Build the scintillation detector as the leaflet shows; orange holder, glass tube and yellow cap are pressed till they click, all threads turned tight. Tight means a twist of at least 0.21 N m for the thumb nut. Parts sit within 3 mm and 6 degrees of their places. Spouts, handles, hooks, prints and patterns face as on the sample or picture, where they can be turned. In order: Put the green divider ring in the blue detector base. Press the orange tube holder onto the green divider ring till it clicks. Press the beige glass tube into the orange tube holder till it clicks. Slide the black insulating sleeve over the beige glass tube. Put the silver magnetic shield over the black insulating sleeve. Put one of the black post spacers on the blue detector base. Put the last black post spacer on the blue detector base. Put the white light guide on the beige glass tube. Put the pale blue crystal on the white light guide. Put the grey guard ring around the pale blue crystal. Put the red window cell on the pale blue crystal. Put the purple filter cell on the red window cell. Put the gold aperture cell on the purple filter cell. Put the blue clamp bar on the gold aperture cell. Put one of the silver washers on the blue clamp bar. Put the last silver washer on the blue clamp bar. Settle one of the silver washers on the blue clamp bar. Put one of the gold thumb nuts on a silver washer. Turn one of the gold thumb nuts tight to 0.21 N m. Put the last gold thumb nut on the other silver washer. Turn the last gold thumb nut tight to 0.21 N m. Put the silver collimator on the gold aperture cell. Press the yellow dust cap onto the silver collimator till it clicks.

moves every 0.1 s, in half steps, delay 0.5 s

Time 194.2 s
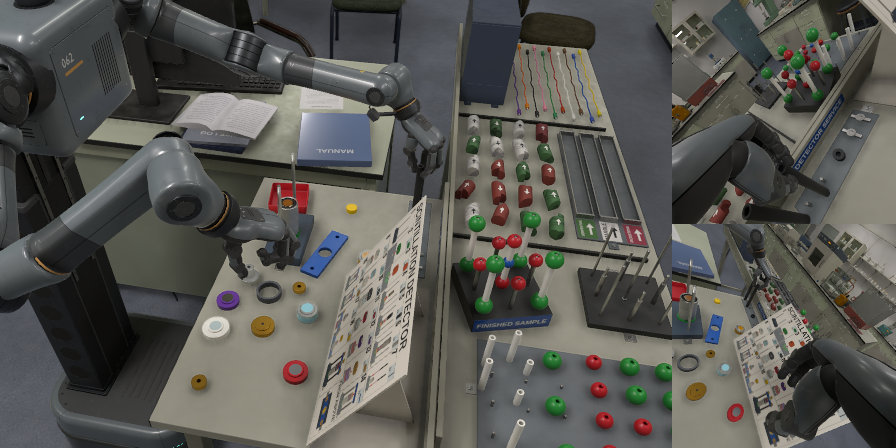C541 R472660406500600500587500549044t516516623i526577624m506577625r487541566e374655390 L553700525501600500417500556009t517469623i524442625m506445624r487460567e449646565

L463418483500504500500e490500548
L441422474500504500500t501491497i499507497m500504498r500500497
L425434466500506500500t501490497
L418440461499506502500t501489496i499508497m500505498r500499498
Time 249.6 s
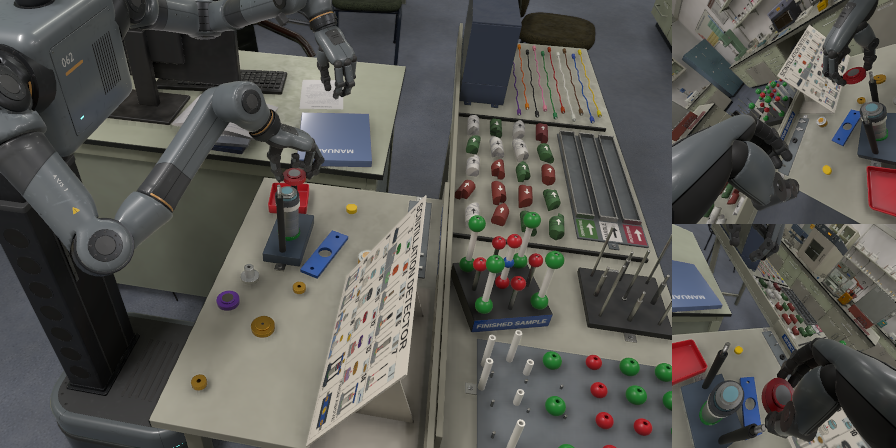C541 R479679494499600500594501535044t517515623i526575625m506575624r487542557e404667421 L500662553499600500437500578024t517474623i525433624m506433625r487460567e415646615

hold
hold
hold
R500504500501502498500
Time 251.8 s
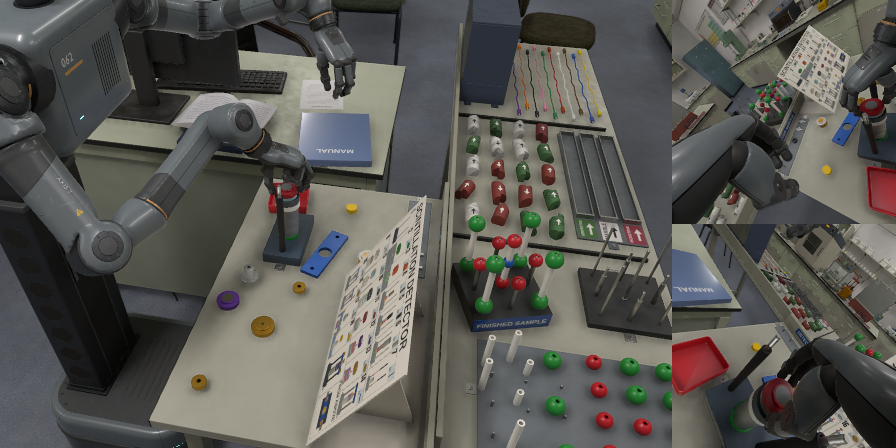C541 R474697504500600500595500531046t516513624i526576625m506576625r487542557e399673426 L500662553500600500437500578024t517474623i525433624m506433625r487460567e415646615

Ri500501500r500499505
R498488499r500499505
R496466500
R476456496
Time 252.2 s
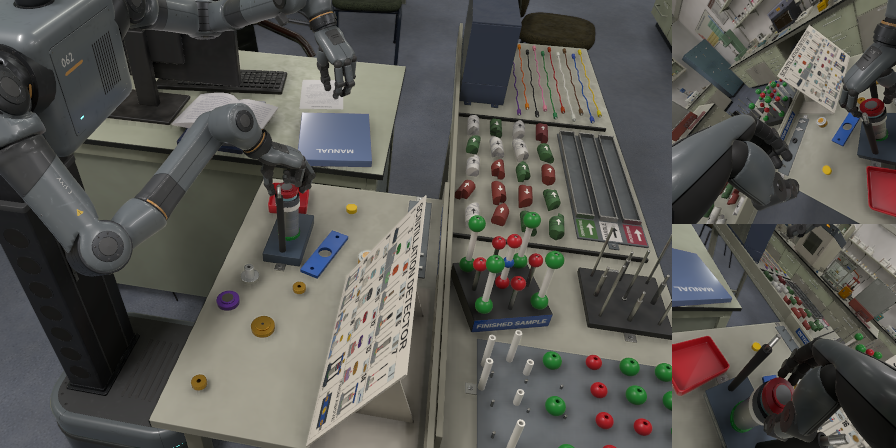C541 R474697504500600500595500531053t516511624i527580625m506580625r487542557e399673426 L500662553499600500437500578024t517474623i525433624m506433625r487460567e415646615

R444458495500496500500r500500501
R420480484t500498500i500503500m500503500
R412510470500494500500
R424542456i500502500m500502500
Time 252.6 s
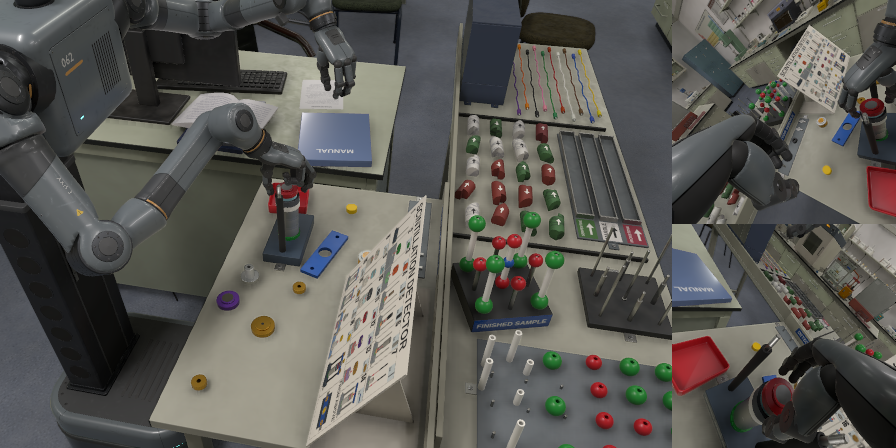C541 R474696504500600500595500531059t517509624i527584625m506584625r487540564e399673426 L500662553499600500437500578024t517474623i525433624m506433625r487460567e415646615

R448566447499496502500e424500441
R471578441e430490443
R487578432499502502500
R497574424500504500500
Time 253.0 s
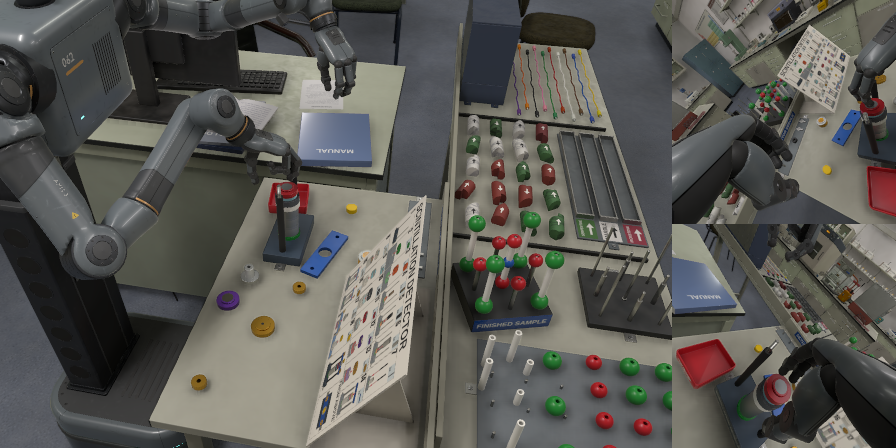C541 R464688502500600500594499533059t517509624i527584625m506585625r487540566e395674423 L500662553499600500437500578024t517474623i525433624m506433625r487460567e415646615

R498566418500506500500
R497556412500508500500
R490550408500510500500
R481548412500512500500
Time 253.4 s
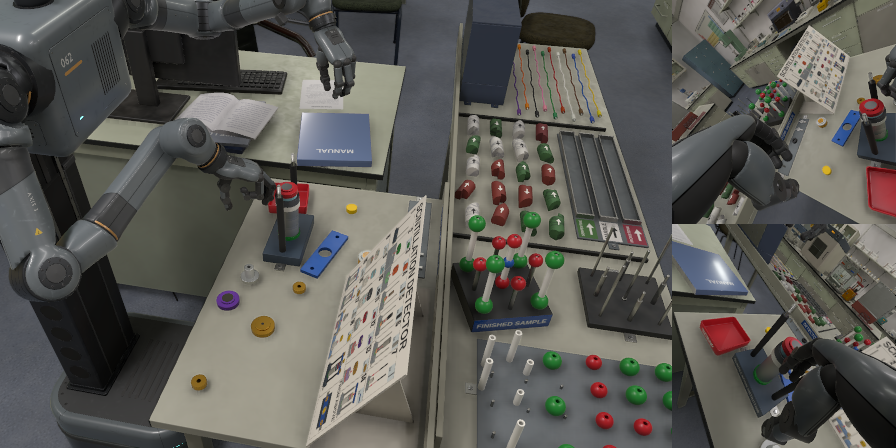C541 R451701491500600500593500536063t517507624i527586625m506587625r487540567e378674411 L500662553500600500437500578024t517474623i525433624m506433625r487460567e415646615

R471548419500514500500
R469548437500510500500
R474544459500506500500
R483534479499504502500
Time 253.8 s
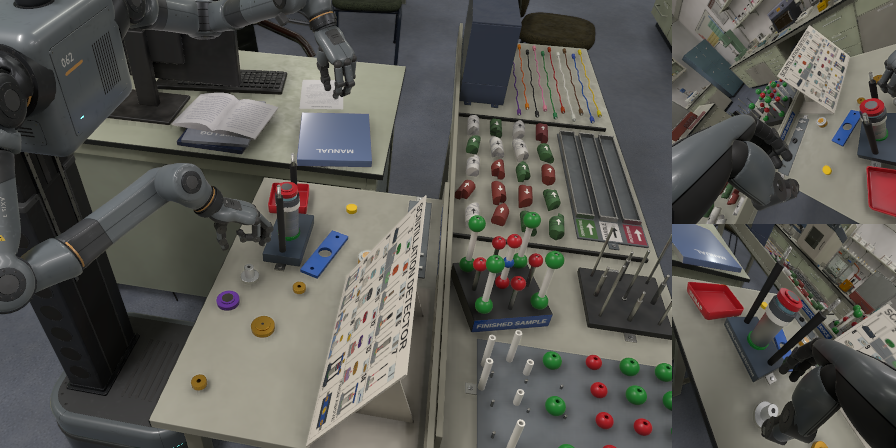C541 R451715474500600500595500531063t517507624i527586625m506587625r487540567e365669401 L500662553499600500437500578024t517474623i525433624m506433625r487460567e415646615

hold
hold
hold
hold
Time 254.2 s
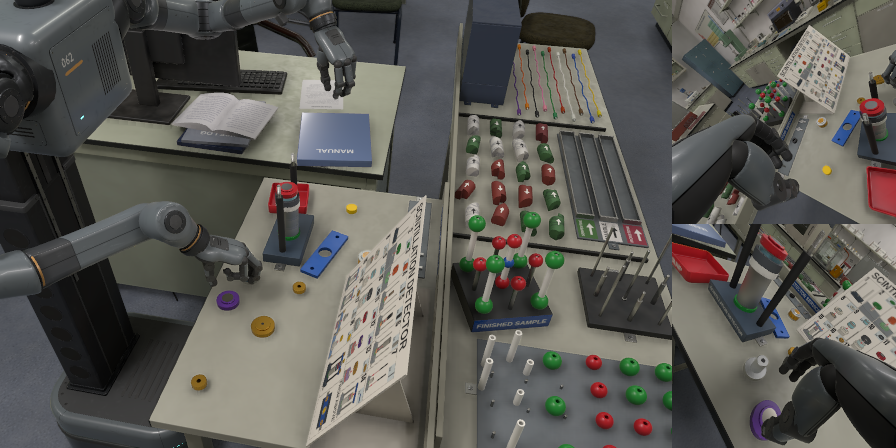C541 R445725457500600501597500523063t517507624i527586625m506587625r487540567e352664396 L500662553499600500437500578024t517474623i525433624m506433625r487460567e415646615

R500506500
R500514500501500498500e502502501
R500520500
R500522500
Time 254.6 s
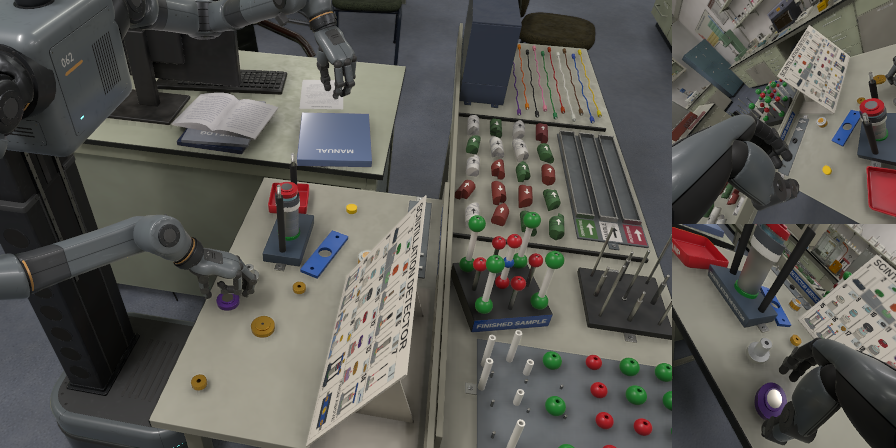C541 R443730455499600500598501521063t517507624i527586625m506587625r487540567e349664396 L500662553499600500437500578024t517474623i525433624m506433625r487460567e415646615

R500520500
R500516500
R500510500
hold
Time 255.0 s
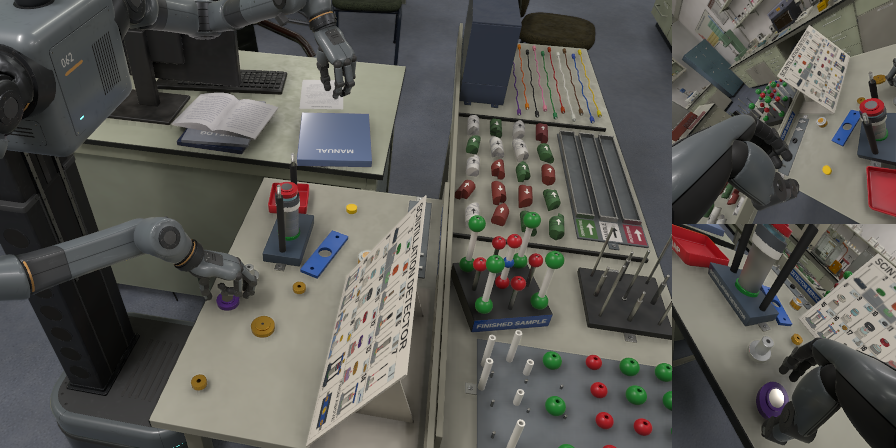C541 R443732455500600501598500521063t517507624i527586625m506587625r487540567e349664397 L500662553499600500437500578024t517474623i525433624m506433625r487460567e415646615

hold
Rt500505500i500495500m500495500
hold
hold
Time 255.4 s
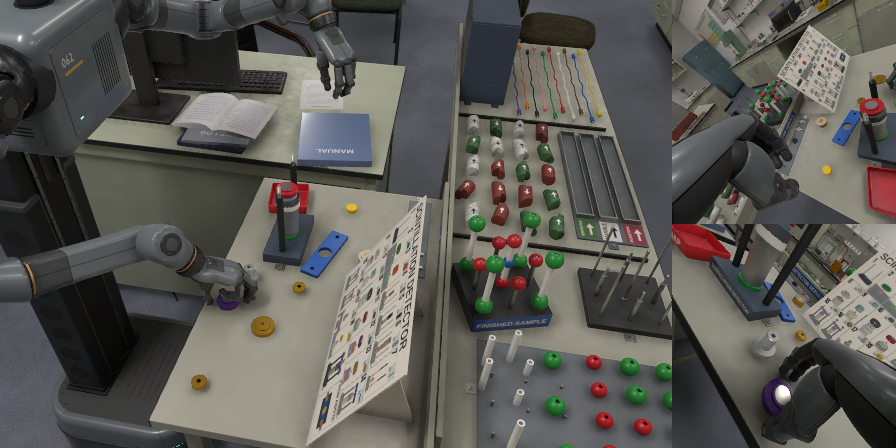C541 R443735455500600501598500521063t517507624i527586625m506586625r487540567e349665398 L500662553500600500437500578024t517474623i525433624m506433625r487460567e415646615

Rt500505500i500495500m500495500
Ri500495500m500495500
Rt500505500i500495500m500495500
Ri500495500m500495500
Rt500505500i500495500m500495500
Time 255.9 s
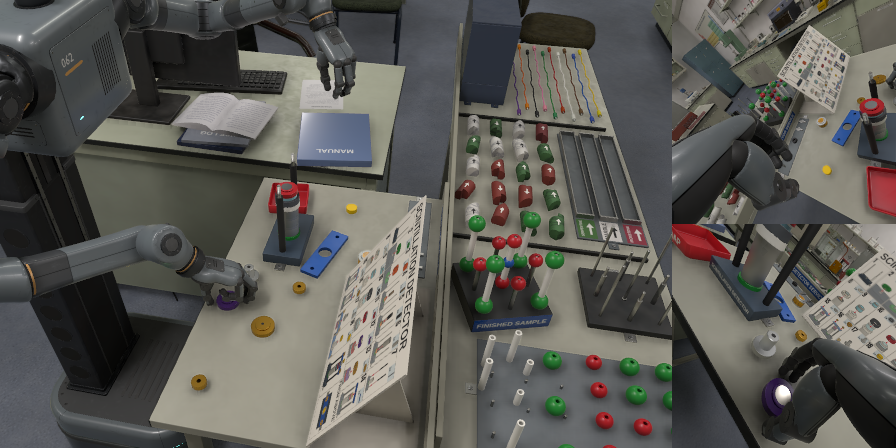C541 R443735455500600501598500521059t517508624i527583625m506583625r487540567e349665398 L500662553500600500437500578024t517474623i525433624m506433625r487460567e415646615

Rt500505500i500495500m500495500
Rt500501500i499495500m500499500
Ri499494500m500501500
Rt500505499i500498499m500498499
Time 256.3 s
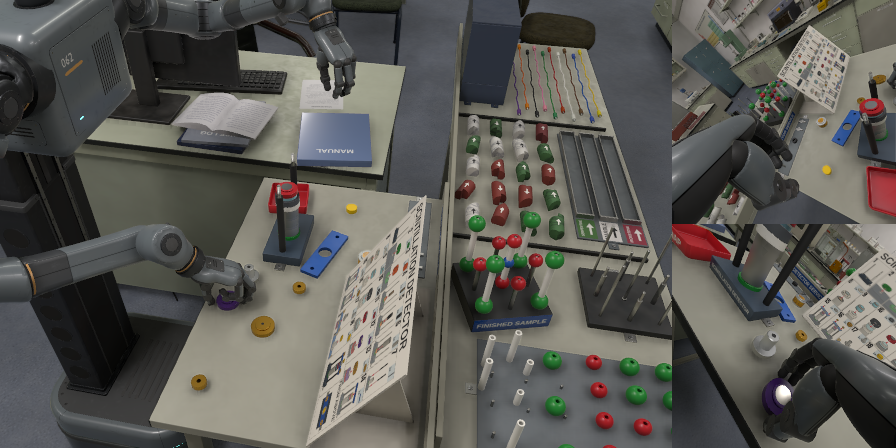C541 R443735455500600501598500521051t517511624i526578625m506578625r487540567e349665398 L500662553500600500437500578024t517474623i525433624m506433625r487460567e415646615

Rt501511499i500497499m500495499r500500498
Rt501515499i500495499m500493499r500500497
R500490500t501514499m500494499
R505468503i499493499r500500497
R518446516m500493498r500500497
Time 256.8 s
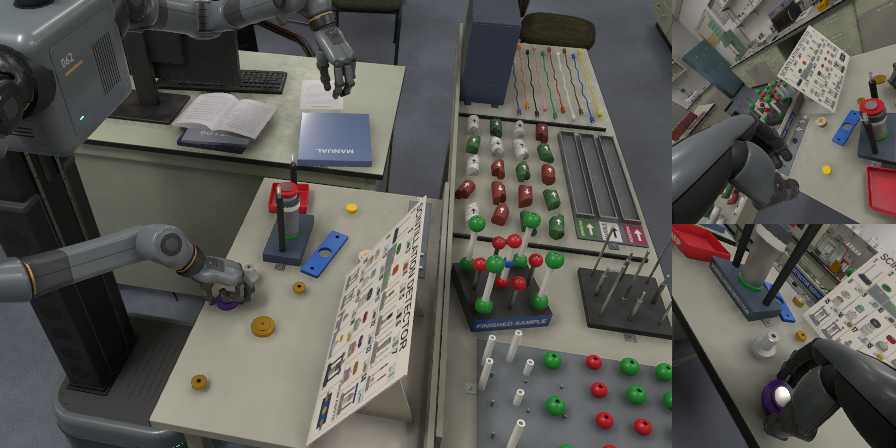C541 R443735455500600501598500521046t517512624i526574625m506574625r487540567e349665398 L500662553500600500437500578024t517474623i525433624m506433625r487460567e415646615

R532432539
R537434564500502500500r500500497
R532444583
R521450592500502500500e561538546
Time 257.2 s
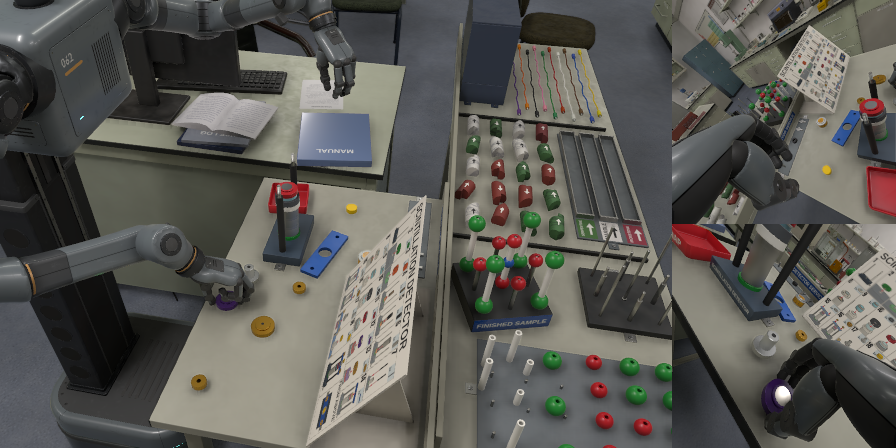C541 R443735455500600501598500521043t517514624i526574625m506574625r487540564e349665398 L500662553500600500437500578024t517474623i525433624m506433625r487460567e415646615

R506452597500502500500r500501498e557536551
R497446593500502500500
R493436588500502500500
R498426580500502500500r500501498
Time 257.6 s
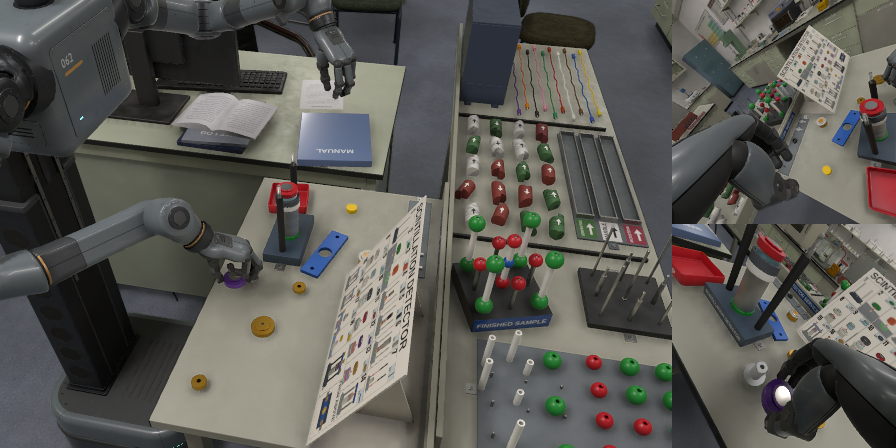C541 R449722462500600501598500521043t517514624i526574625m506573625r487540561e356668399 L500661553500600500437500578024t517474623i525433624m506433625r487460567e415646615

R508418569
R527418558
R548426550500498500500
R570444538500496500500
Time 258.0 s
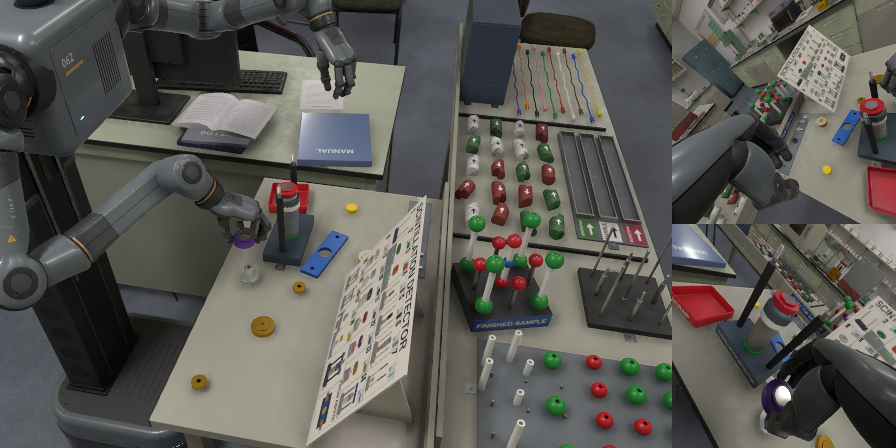C541 R451711482500600500598500519043t517514624i526574625m506573625r487541558e368676410 L500662553499600500437500578024t517474623i525433624m506433625r487460567e415646615

R588470526e574474533
R582496513501496498500
R557520504
R529526500
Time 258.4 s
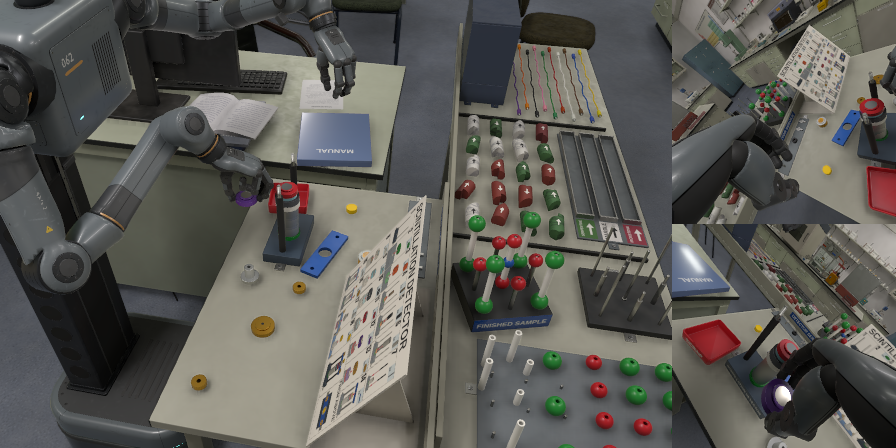C541 R454694498500600500598500519043t517514624i526574625m506573625r487542556e382679423 L500662553500600500437500578024t517474623i525433624m506433625r487460567e415646615

R509516497
hold
R498500499500500500500
hold
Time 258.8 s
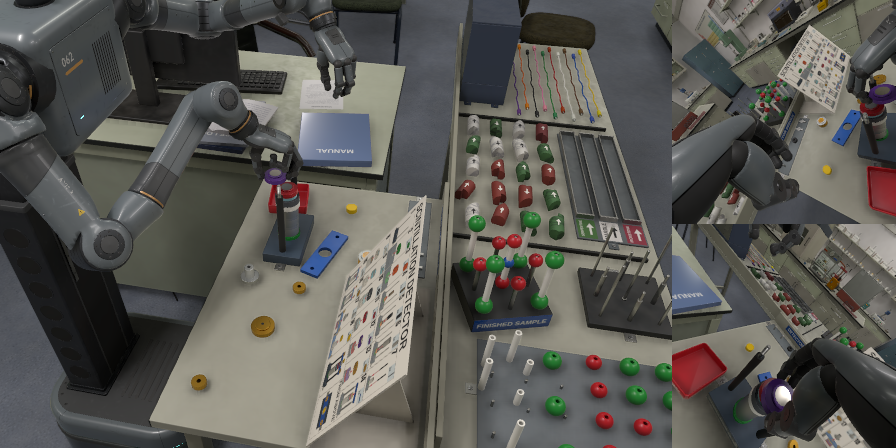C541 R470687504500600500598500521043t517514624i526574625m506573625r487542556e398675431 L500662553500600500437500578024t517474623i525433624m506433625r487460567e415645615

R500500500
R500502500
R502506501498500499500
R502510501
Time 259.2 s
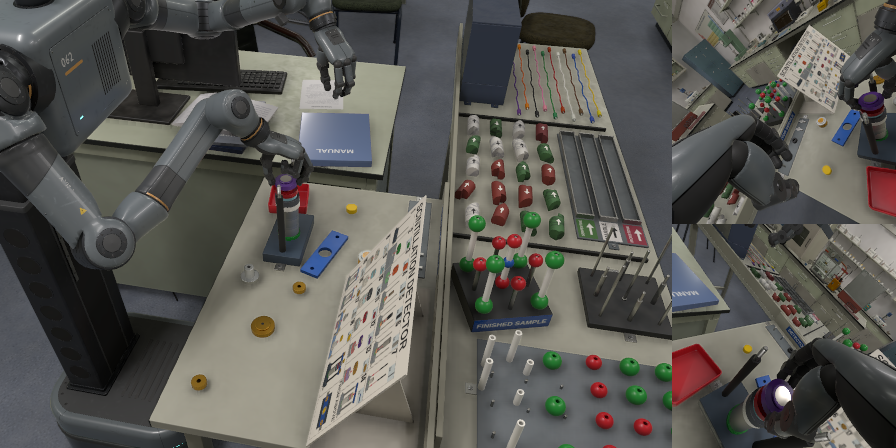C541 R474691504500600500598500522043t517514624i526574625m506573625r487542556e398675431 L500662553500600500437500578024t517474623i525433624m506433625r487460567e415645615

R502510501
R500510500
R500510500
R498508499
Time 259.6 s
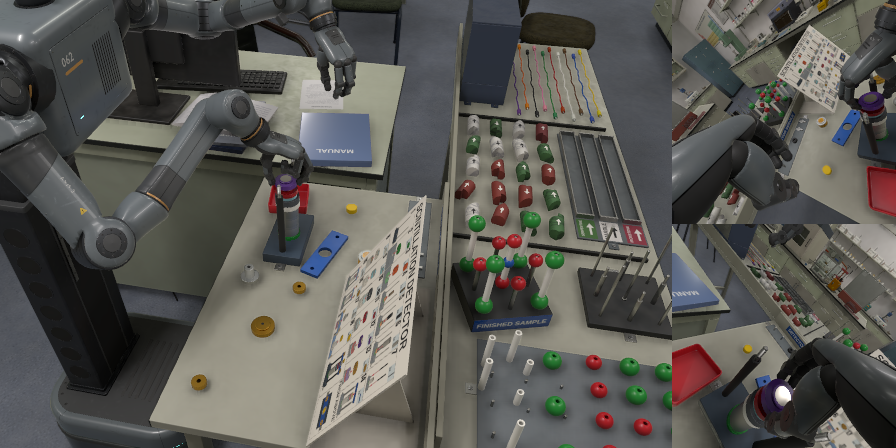C541 R474691504500600500598500522043t517514624i526574625m506573625r487542556e398675431 L500662553499600500437500578024t517474623i525433624m506433625r487460567e415645615

hold
hold
hold
Rt500510499i500495499m500495498r500501500
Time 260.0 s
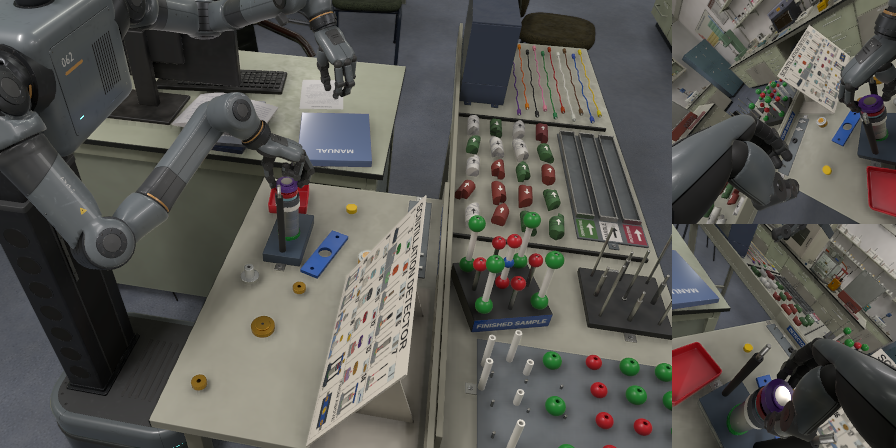C541 R474693504501600499598500522043t517514624i526574625m506573625r487542556e398675431 L500662553499600500437500578024t517474623i525433624m506433625r487460567e415645615

Rt500503500i500498500m500498500
Rt500499500i500501500m500501500r500499500
Rt500499500i500502500m500501500r500499500
Rt500498500i500502500m500502500
Rt500498500i500502500m500503500
Rt500495500i501507500m500508500r500500502
